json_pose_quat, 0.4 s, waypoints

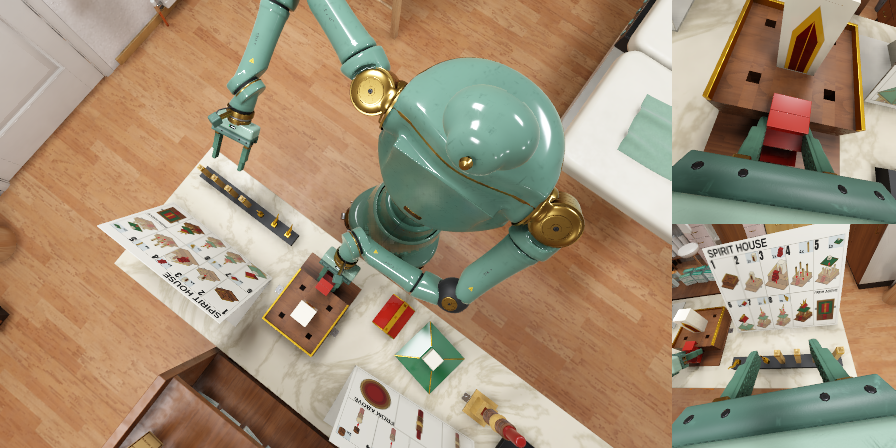R 356 -483 1120, 74 13 -66, 17 -99 0, 68. L 451 -75 893, 65 0 -76, 0 -100 1, 44. Base. Camera 449 -44 2166, -12 -10 -99, -61 79 0
{"right": {"position": [0.356, -0.483, 1.120], "rotation": [0.034, -0.907, -0.078, -0.413], "gripper": 0.068}, "left": {"position": [0.451, -0.075, 0.893], "rotation": [0.002, 0.939, 0.003, 0.343], "gripper": 0.044}, "base": [0.000, 0.000, 0.000]}

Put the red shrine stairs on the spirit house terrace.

{"left": {"position": [0.451, -0.075, 0.884], "rotation": [0.003, 0.940, 0.003, 0.342], "gripper": 0.033}}
